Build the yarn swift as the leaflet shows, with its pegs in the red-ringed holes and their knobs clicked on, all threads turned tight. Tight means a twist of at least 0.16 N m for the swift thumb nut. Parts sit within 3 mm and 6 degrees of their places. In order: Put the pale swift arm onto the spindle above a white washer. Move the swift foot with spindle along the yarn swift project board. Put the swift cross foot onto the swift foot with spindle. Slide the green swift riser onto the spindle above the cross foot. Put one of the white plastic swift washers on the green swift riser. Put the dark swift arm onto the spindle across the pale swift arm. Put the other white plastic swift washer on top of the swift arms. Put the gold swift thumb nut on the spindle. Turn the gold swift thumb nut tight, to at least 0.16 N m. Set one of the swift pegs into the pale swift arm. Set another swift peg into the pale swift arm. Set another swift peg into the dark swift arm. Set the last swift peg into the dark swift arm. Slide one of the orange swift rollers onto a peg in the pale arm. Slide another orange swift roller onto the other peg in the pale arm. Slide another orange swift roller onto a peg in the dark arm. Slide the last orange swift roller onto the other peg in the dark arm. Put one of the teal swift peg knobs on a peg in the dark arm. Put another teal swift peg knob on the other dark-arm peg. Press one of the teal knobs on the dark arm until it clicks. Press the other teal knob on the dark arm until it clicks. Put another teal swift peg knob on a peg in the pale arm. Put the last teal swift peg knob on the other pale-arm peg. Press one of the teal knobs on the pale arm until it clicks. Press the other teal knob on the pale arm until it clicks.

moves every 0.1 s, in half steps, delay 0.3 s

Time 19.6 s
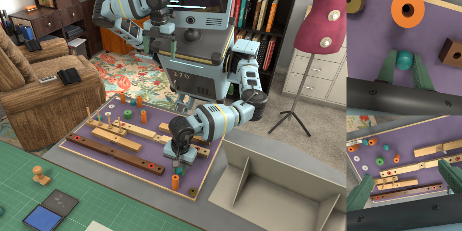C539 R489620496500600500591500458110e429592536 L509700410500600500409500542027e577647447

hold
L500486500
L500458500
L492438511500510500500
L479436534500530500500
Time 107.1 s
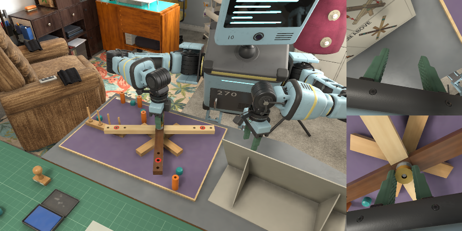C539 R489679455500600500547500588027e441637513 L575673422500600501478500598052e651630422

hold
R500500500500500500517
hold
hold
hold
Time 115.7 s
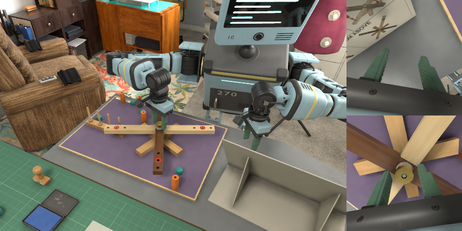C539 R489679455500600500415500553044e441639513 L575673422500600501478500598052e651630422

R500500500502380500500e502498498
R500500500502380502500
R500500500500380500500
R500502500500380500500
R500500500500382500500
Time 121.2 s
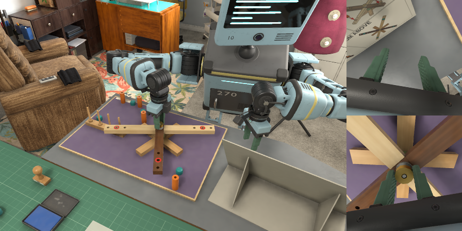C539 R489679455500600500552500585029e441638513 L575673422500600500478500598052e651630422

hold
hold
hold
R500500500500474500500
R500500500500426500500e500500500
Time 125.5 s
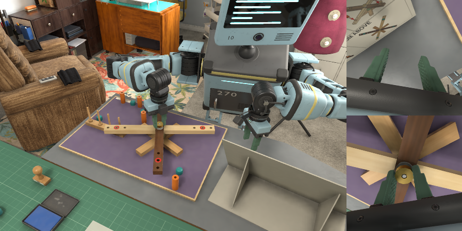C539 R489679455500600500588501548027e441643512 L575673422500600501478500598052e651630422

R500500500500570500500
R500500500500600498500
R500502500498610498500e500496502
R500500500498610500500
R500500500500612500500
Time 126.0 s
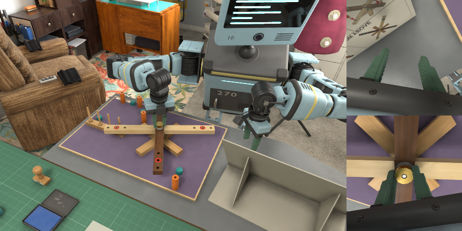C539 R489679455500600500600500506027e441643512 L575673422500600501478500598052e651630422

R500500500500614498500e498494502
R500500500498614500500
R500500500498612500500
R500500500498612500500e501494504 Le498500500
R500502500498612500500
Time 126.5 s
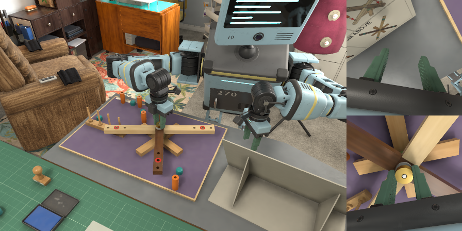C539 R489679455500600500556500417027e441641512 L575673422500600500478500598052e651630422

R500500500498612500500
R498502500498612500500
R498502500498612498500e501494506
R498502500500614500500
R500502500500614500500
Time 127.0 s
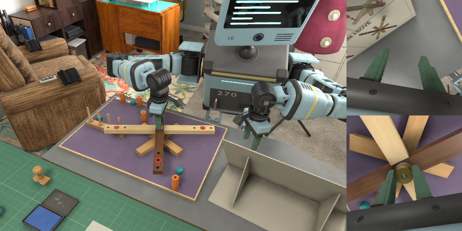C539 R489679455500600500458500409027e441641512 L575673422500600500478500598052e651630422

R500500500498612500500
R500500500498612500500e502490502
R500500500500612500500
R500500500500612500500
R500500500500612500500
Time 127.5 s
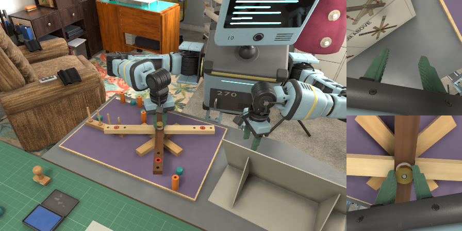C539 R489679455500600500400500491027e441639513 L575673422500600501478500598052e651630422

R500500500500612500500
R500500500500614500500e502492500
R500500500500614500500
R500500500500612500500
R500500500500612500500
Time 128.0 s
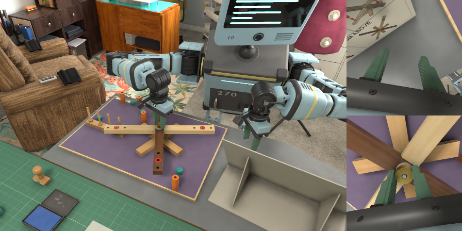C539 R489679455500600500442500581027e441639513 L575673422500600501478500598052e651630422

R500500500500588500500e500494502
R500500500500544500500
R500500500500490500500
hold
hold
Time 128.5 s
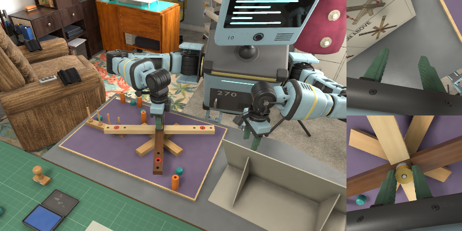C539 R489679455500600500518500598027e441638513 L575673422500600501478499598052e651630422

hold
hold
R500500500500506500500
R500500500500512500500
R500500500500512500500
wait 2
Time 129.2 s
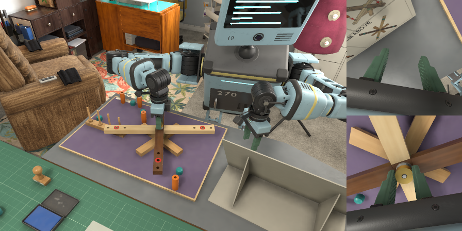C539 R489679455500600500513500599027e441638513 L575673422500600500478500598052e651630422

R500500500500502500520
hold
hold
hold
R500496500
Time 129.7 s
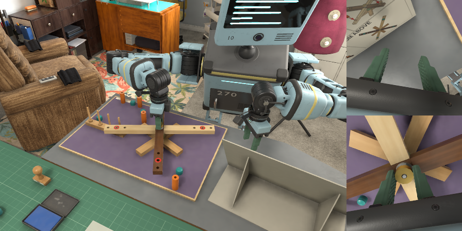C539 R489679455500600500516500599044e441638513 L575673422500600500478500598052e651630422

R500472500
R494446501500498500500
R463436510500492500500
R426442520500484500500
R393458529500478500500
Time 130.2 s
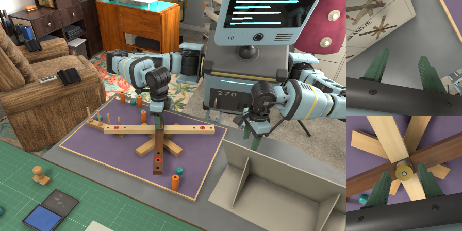C539 R488674455500600500516500599047e441636513 L575673422500600501478500598052e651630422

R376474533500474502500
R370488536502472502500
R370498536502472502500
R370512536500472502500
R376522535500474502500
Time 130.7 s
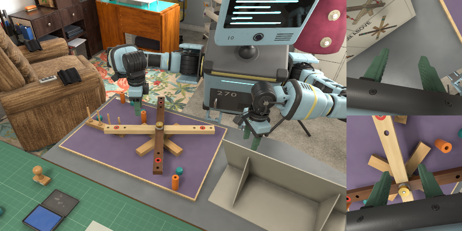C539 R461664462501600500495500600047e439640529 L575673422500600500478500598052e651630422

R405532527500480502500
R440536517500488502500
R471526507500494502500
R490510502500498502500
hold
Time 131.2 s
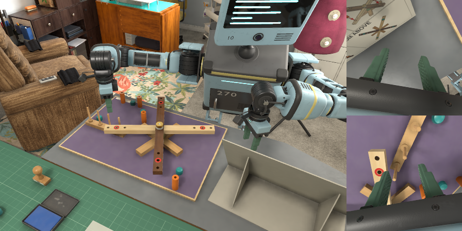C539 R433670470501600500475500597047e439644541 L575673422500600500478500598052e651630422

hold
R502516498500500500478
R503534495
R502548498
R502550500
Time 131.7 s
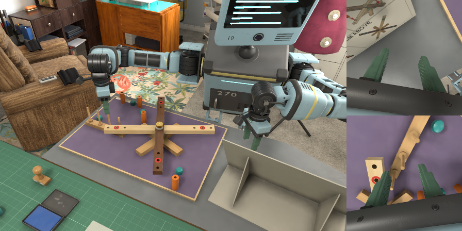C539 R433672470500600500475500597040e439645541 L575673422500600500478500598052e651630422

R502542500
R500530500
R500516500
R500504500
hold
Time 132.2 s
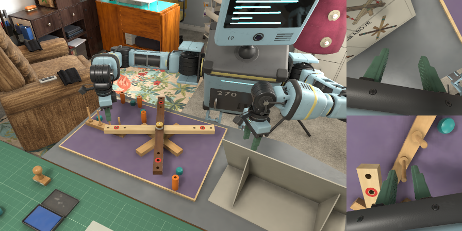C539 R433683470500600500475500597025e439646544 L575673422500600500478500598052e651630422

hold
R500500500500500502475
hold
hold
hold
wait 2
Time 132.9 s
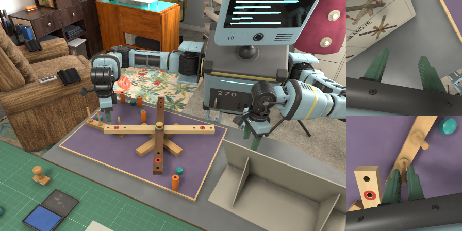C539 R433684470499600500475500597007e439646544 L575673422500600500478500598052e651630422

R500488500
R500470500
R503442495500498500500
R512416486500496500500
R525406466500488500500e497470444 Le500500502
R542410443502480500500e501458425
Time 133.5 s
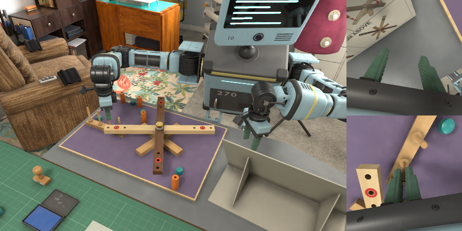C539 R433679470499600500475500597007e439645542 L575673422500600501478500598052e651630422

R548432434502478500500e505452426
R542466443500482500500e507460442
R527488463500488500500
hold
hold
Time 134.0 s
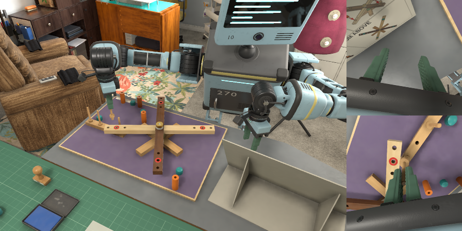C539 R443658456499600501460499592007e439635526 L575673421500600501478499598052e651630422

R500502500498500500500
hold
R500500500
hold
R498506500
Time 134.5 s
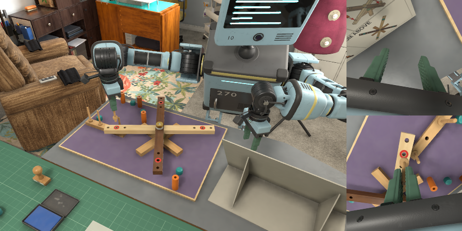C539 R445658454499600500457500590007e440635524 L575673422500600500478500598052e651630422

R496520501
R496530501
R498532500
R500528500
R500522500
R500516500
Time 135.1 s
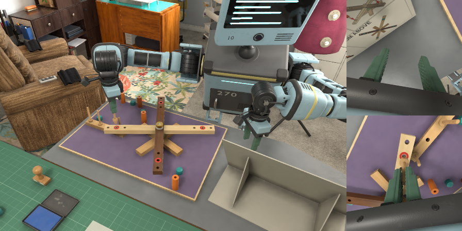C539 R444663454499600500457500590007e439637525 L575673422500600501478500598052e651630422

R502510500
R502508500
R500508500
R498510500
R500512500
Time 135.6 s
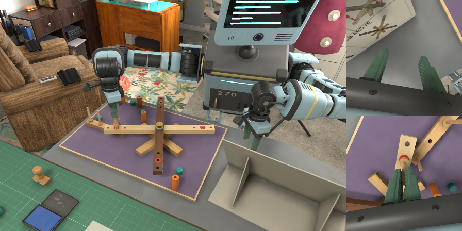C539 R444667454499600500458500591007e439638526 L575673422500600500478500598052e651630422

R500510500
hold
hold
hold
R500500500500500500518
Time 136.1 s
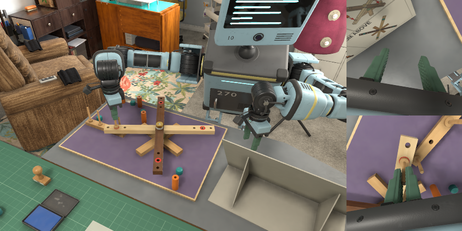C539 R444669454499600500458500591007e439639527 L575673422500600501478500598052e651630422

hold
hold
hold
R500486500
R500458500
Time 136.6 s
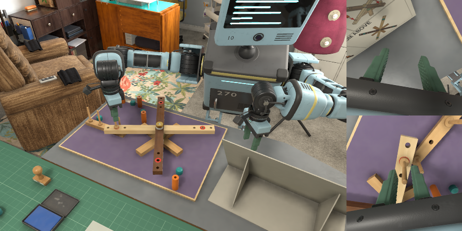C539 R444669454499600500458500591025e439639527 L575673422500600500478500598052e651630422

R495440505500496500500
R486442514500492500500
R463464534500482500500
R436496556502466500500e498510551
R420528571502458500500e496526567
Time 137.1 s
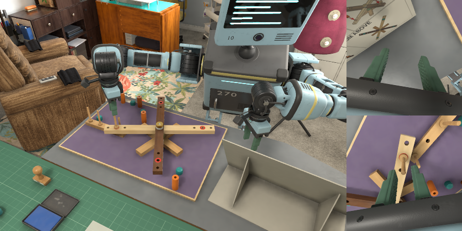C539 R443659456499600500455500589025e439636526 L575673422500600501478500598052e651630422

R417550576500456500500
R429558564502462500500
R452552544502474500500
R475536522500486500500
R491516509
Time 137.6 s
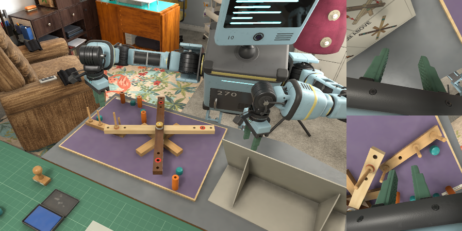C539 R424666473500600500427500569025e439643541 L575673422500600500478500598052e651630422

hold
R500500500
hold
R500510498
R502524498
R502538500
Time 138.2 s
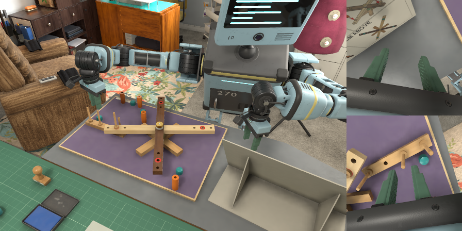C539 R421671476500600500423500564025e439645544 L575673422500600501478500598052e651630422

R500548500
R500546500
R500536500
R500522500
R500510500
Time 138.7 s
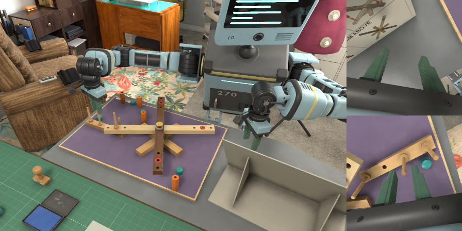C539 R421681475500600500423500564025e440647547 L575673422500600500478500598052e651630422

hold
hold
R500500500500498502475
hold
R500500500500500500500
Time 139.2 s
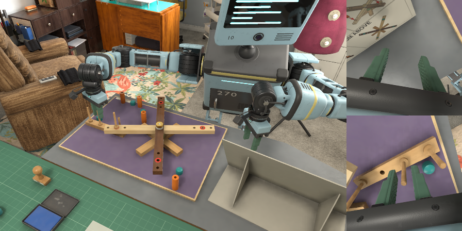C539 R421684475500600500423500564025e440647548 L575673422500600500478500598052e651630422

hold
R500496500
R500478500
R506456497
R533442493500496500500
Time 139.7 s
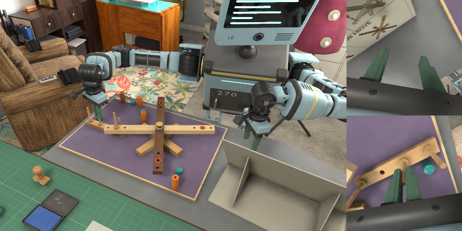C539 R421684475500600500423500564007e440647548 L575673422500600501478500598052e651630422

R569438487500492500500
R600444482502490500500
R620454477502488500500
R628464476500486500500
R632468478500486498500e500472458
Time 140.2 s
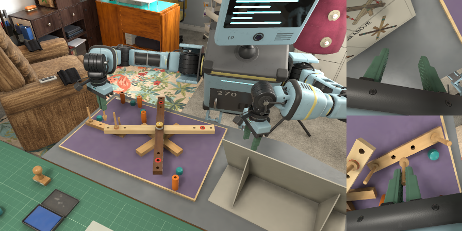C539 R437668472499600500419499559007e439645544 L575673422500600500478500598052e651630422

R634472477502486498500e500462449
R632474476502484498500
R634478475500484498500
R636480477499486496500
R636484477502486498500e522448410
